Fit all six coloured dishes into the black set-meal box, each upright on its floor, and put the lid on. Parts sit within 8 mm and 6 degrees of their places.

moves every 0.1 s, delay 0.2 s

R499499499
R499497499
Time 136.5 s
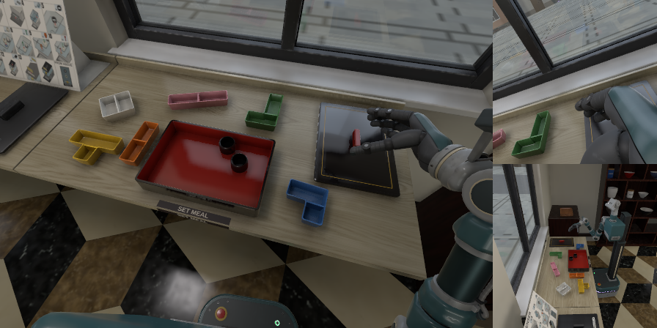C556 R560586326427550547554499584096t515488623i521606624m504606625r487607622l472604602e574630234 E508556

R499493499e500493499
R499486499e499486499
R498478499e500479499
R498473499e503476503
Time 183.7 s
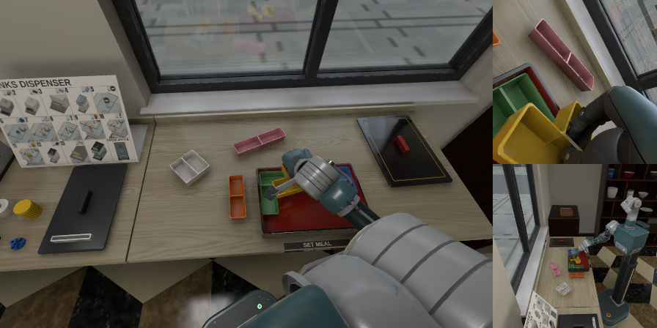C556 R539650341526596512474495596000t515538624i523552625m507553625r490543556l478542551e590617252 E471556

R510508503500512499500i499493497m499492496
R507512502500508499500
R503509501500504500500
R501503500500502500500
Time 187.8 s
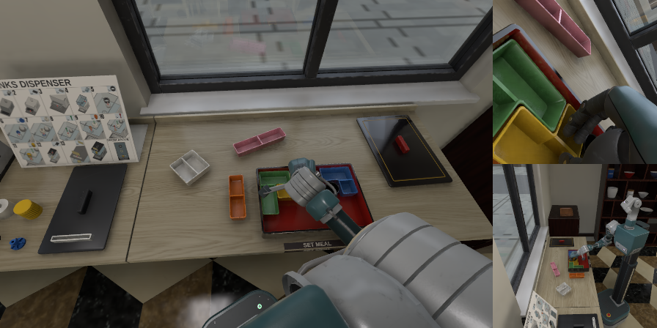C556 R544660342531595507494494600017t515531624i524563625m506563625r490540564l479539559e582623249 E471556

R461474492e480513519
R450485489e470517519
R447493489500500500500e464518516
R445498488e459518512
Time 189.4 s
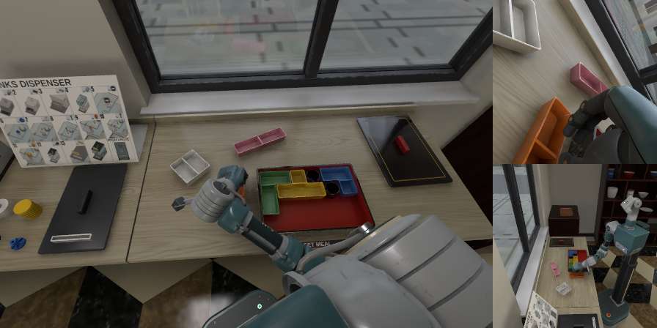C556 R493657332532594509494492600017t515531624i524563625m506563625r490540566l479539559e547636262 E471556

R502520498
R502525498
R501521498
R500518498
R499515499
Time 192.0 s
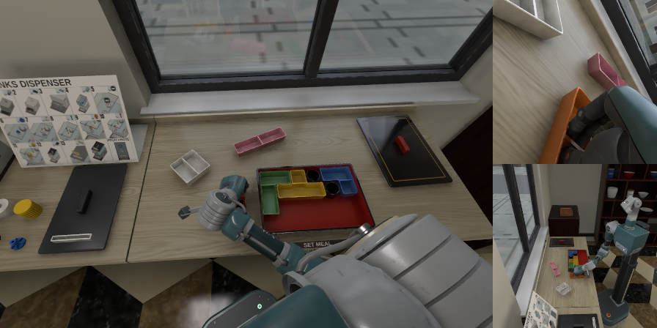C556 R493669331532594509494492600000t515539624i525552625m506553625r490540561l479540555e550636258 E471556

R499471499r500501497l500501498e497500509
R499468499
R500468500
R500476499r499501499l500501499
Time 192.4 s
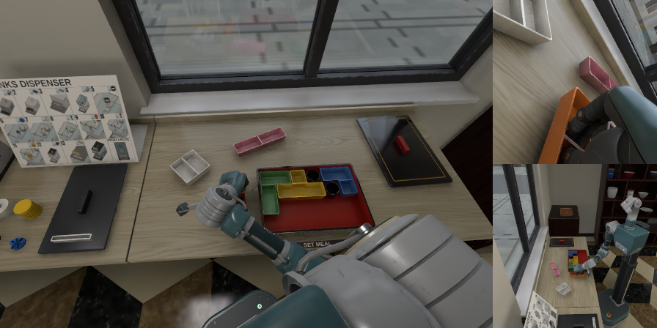C556 R493660331532594509494492600000t515539624i525552625m506554625r491541558l479540553e549636261 E471556

R500487499
hold
Rr500501499l500500499
hold
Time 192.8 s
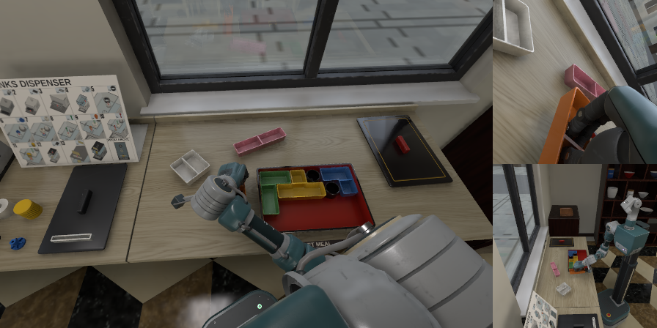C556 R494652331532594509494492600000t515539624i525552625m506554625r490542557l478542552e547636262 E471556

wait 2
R504494498500496500500
R510490496500491500500
R518491495500485501500
R522496494500482501500
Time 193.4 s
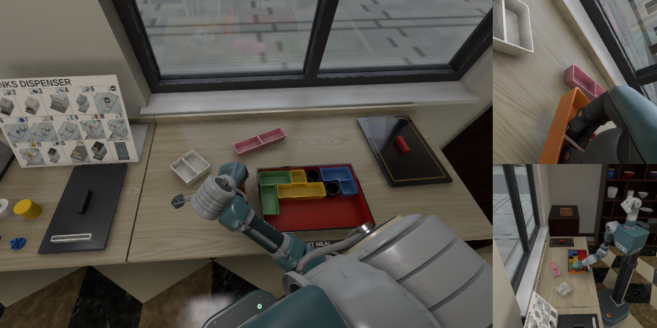C556 R495651331532594510491493599000t515539624i525552625m506554625r490542556l478542551e551636262 E471556

R524498494500481501500
R524499493500480500500
R525499493500479500500
R525500493500479501500
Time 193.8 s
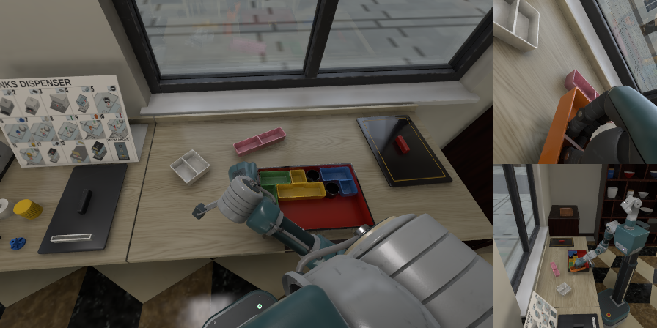C556 R503650330527595517467492594000t515539624i525552625m506554625r490542556l478542551e570629260 E471556

R525500493500480501500
R525500493500480501500
R525499494500480501500
R525499494499480501500t503517494i496490496m500493497r500501500
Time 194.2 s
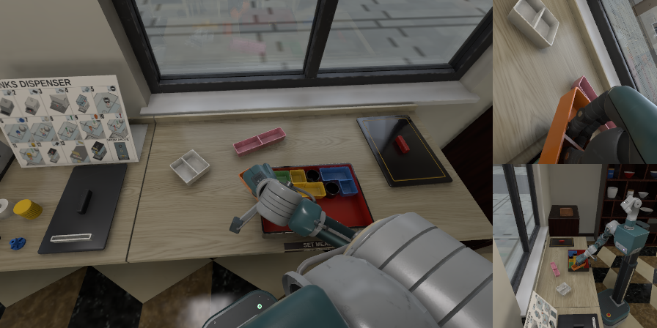C556 R513650328521595525442492581000t515539624i525552625m506554625r490542556l478542551e593613259 E471556

R525500494499480500500
R525500494500479500500
R525500495500479501500
R523499495499480501500e520439509
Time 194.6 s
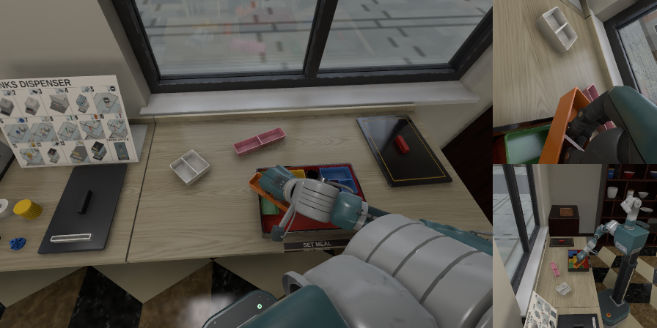C556 R522650326513595529421492561000t515539624i524552626m507554625r490543556l478542551e610588262 E471556

R519500495499483501500e511462498
R516500496500486500500e506487482
R516500497501488500500e502504471
R517499497501487500500e500509468
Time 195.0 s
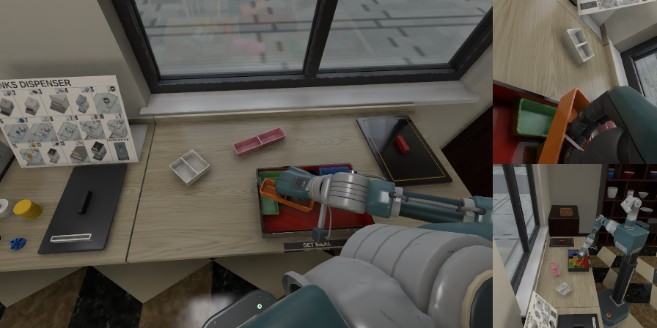C556 R531650324504595530408491539000t515539624i523552626m507554625r490543556l478542551e616572261 E471556

R518500497500486500500e499508473
R517500497500485500500e499504482
R517502497500484500500e499503488
R516505497500485500500e497509489
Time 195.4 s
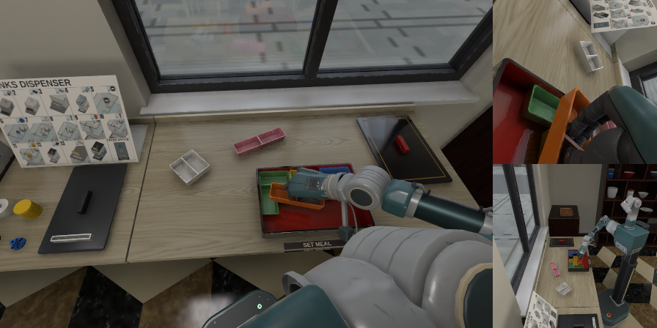C556 R538650323498595531403491521000t515539624i523552626m507554625r490543556l478542551e616575251 E471556

R512510497500488501500e494518488
R507512497499492501500e492522490
R503509498499495500500
hold
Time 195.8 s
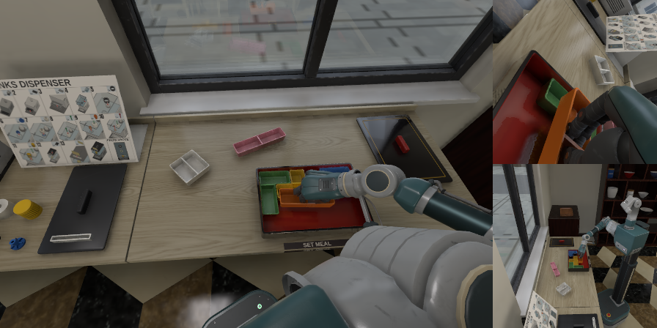C556 R544652322492595530401490503000t515539624i523552626m507554625r490543556l478542551e614581246 E471556

hold
hold
R499507500502501499500e495511494
R499515501504501498500e490522489
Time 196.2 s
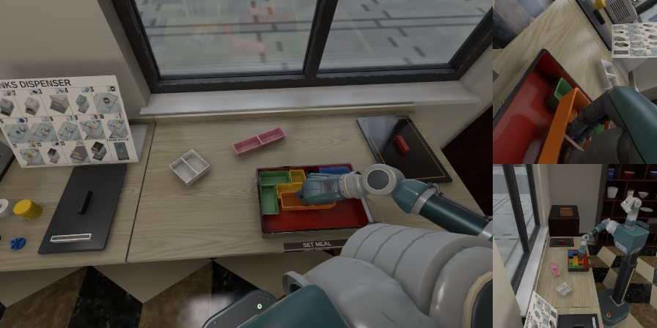C556 R544654322491595529400490500000t515539624i523552626m507554625r490543556l478542551e613582246 E471556

R498519501e486529487
R498518500e486527489
R499516500e489519494
R499515500
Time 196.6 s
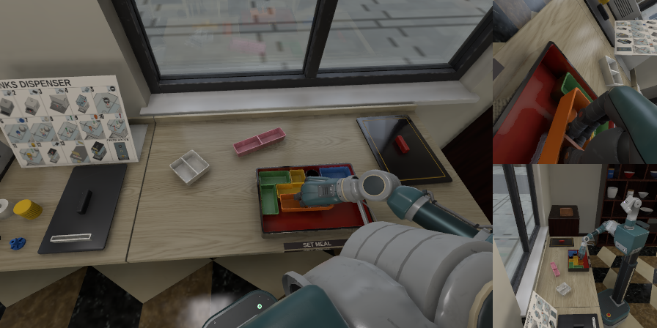C556 R544660322493594532400492501000t515539624i523552626m507554625r490543556l478542551e609591242 E471556

R499512500
R499510500
hold
R499502500
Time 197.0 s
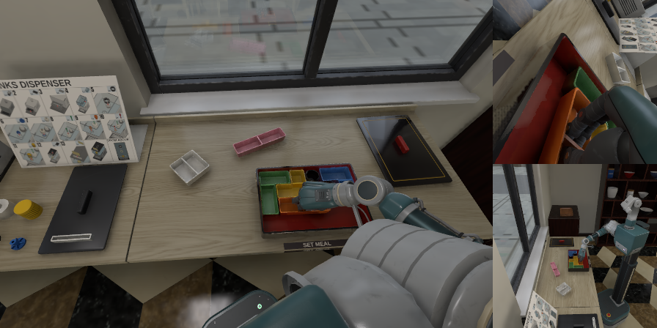C556 R544666322493594532400492501000t515539624i523552626m507554625r490543556l478542551e607595242 E471556

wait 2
Rt502513495i498493497m499495497
Rt501505498i500498499m500498499
Rt500499500i500501500m500501500
Rt500499500i500501500m500501500
Rt500498500i500502500m500502500
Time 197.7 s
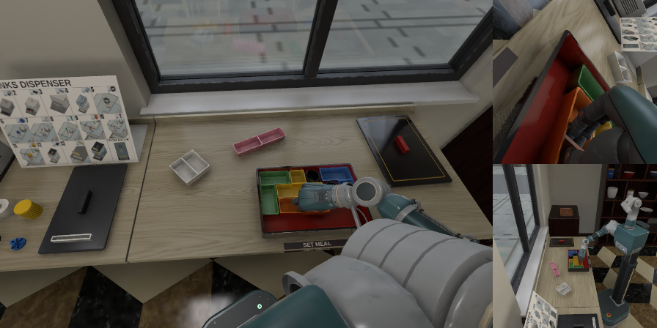C556 R544667322493594532400492501002t515537624i524553626m507554625r490543556l478542551e607595242 E471556

Rt500498500i500502500m500503500
Rt500494500i500507500m500506500r500499501l500499501
Rt500494500i500509500m500507500r500500503
Rt500496500i500507500r500499504l501498505
Rr500497505l501499504
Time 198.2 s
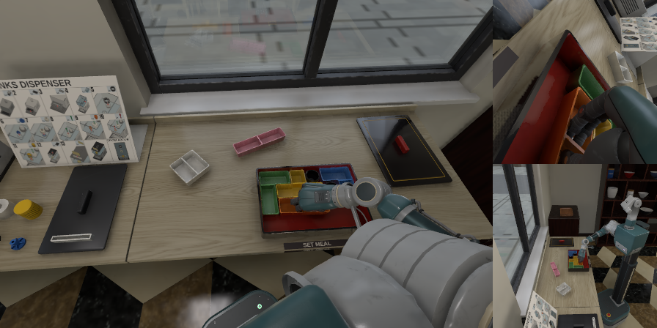C556 R544667322493594532400492501013t515532624i524559626m507560625r490542557l478541551e607595242 E471556

R499498499r500498506
R499490499l500501503
R499479500r500501503l500500503
R497469504500499500500r500500502e501498497
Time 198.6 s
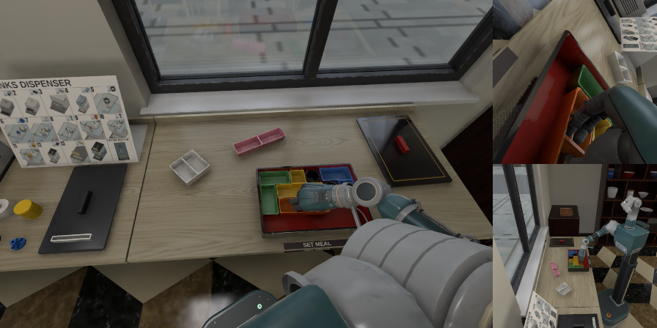C556 R544666322493594532400492501017t515531624i524563626m507563625r490540564l478540556e607595241 E471556

R495464509500498500500e500502502
R488468523501496500500l500500501
R482476536501493500500
R478487547500491500500
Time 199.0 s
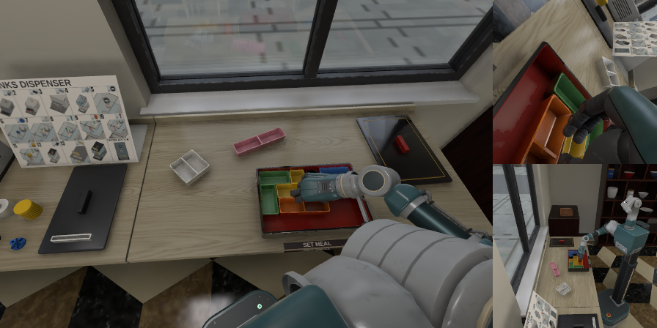C556 R543652326492594532400492498017t515531624i524563626m507563625r490540566l478540558e608594244 E471556

R477495550500491500500
R476499550500491499500l501499501
R476499549501491499500
R477499549501491500500
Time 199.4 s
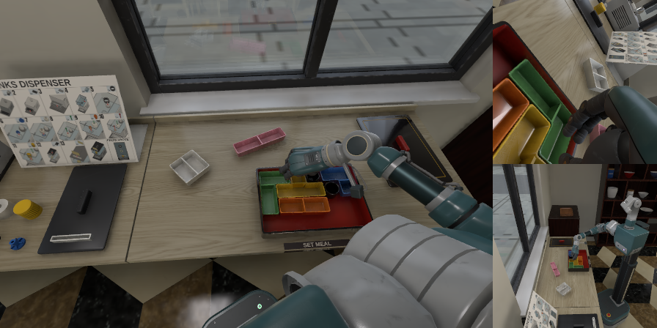C556 R534649345488594531401492486017t515531624i524563626m507563625r490540566l478539559e606594269 E471556

R477499549501491501500
R476499549501491501500
R476498549501491500500
R476499548502491500500
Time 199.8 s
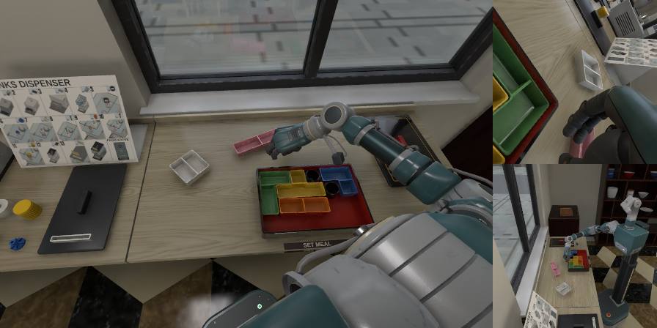C556 R525650365484594529404492473017t515531624i524563626m507563625r490540566l479539560e595598290 E471556

R478500546502491500500
R480504540501492500500
R484508534501494500500
R489514522501496500500
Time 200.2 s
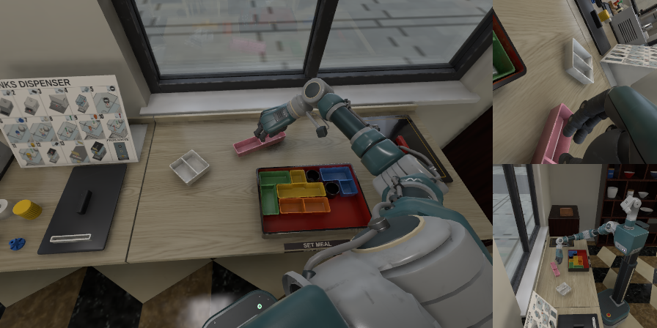C556 R516650383480594528408492461017t515531624i524563626m507563625r490540566l479539560e576602307 E471556

R494517512501498499500
R498512504
hold
R500499499
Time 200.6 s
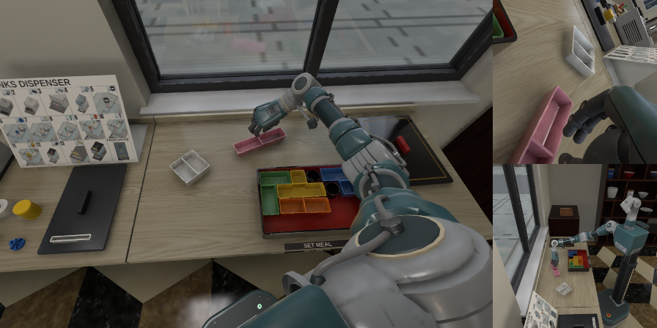C556 R513656390479594527410493458017t515531624i524563626m507563625r490540566l479539560e566603313 E471556

hold
hold
R500509498
R500519497
R500524497500500501500
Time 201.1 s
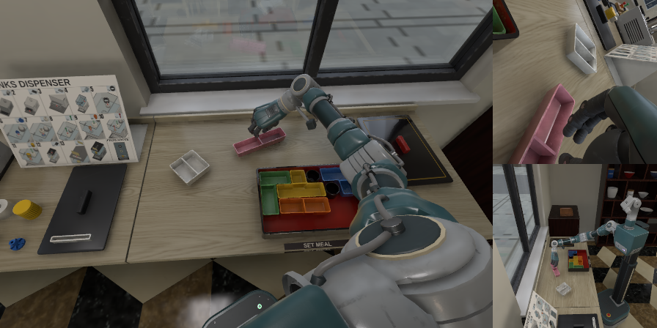C556 R513657390480594528410493458017t515531624i524563626m507563625r490540566l479539560e565603313 E471556

R500520498
R500516498
R500513498
R500508498
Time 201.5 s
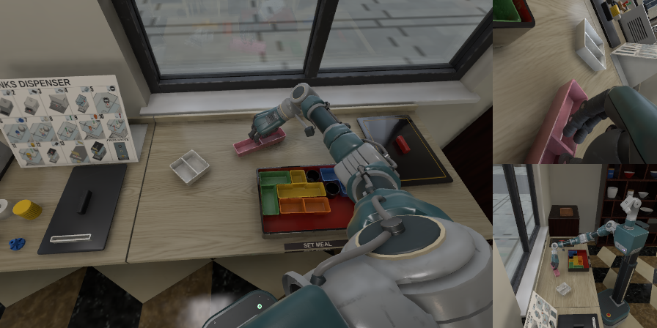C556 R513666390479594528410492458017t515531624i524563626m507563625r490540566l479539560e562605313 E471556

hold
hold
hold
hold
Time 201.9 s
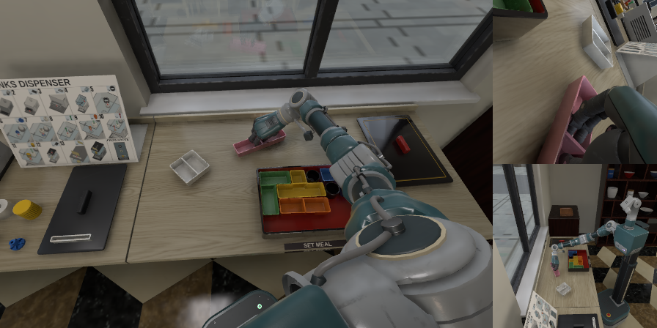C556 R513669389479594528410492458017t515531624i524563626m507563625r490540566l479539560e561606313 E471556

hold
R500498499
hold
hold
R500499498
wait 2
Rt500504500i500494500m500495500
hold
Ri500494499m500495500
